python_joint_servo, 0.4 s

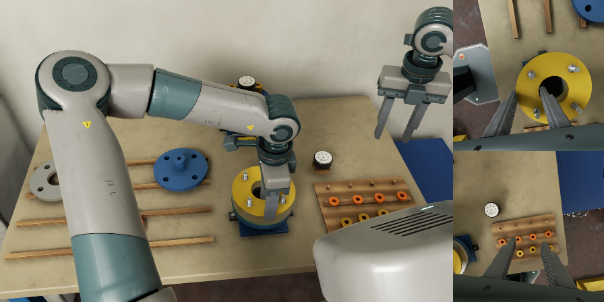R joints 118 53 -102 110 -71 95 -101, 538 -302 1062, 0 0 -100, -39 -92 0, 51. L joints 116 16 -108 118 -72 70 0, 462 4 965, 0 0 -100, 100 -8 0, 47. Torso joints 641. Camera -33 176 1688, 68 -11 -73, -17 -99 -1
right.servo_j([2.064, 0.925, -1.772, 1.927, -1.232, 1.653, -1.757])
right.gripper.move(0.051)
left.servo_j([2.022, 0.276, -1.885, 2.056, -1.254, 1.221, 0.003])
left.gripper.move(0.047)
torso.move(0.641)

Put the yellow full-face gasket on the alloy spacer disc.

left.servo_j([2.010, 0.272, -1.897, 2.061, -1.274, 1.209, 0.013])
left.gripper.move(0.037)
